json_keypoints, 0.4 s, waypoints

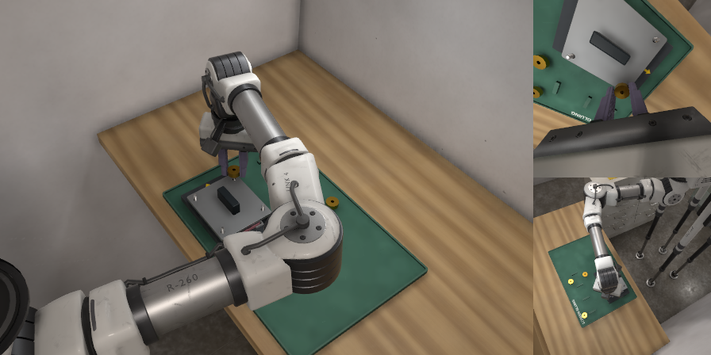R 646 341 66, 0 0 -100, -85 53 0, 25. Base. Camera 399 -345 819, 29 62 -73, 91 -41 1
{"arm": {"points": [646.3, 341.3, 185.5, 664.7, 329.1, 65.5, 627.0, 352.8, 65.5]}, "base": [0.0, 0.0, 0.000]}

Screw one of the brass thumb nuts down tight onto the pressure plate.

{"arm": {"points": [646.5, 342.0, 183.1, 662.5, 330.6, 63.1, 630.0, 351.6, 63.0]}, "base": [-0.4, -0.3, 0.000]}
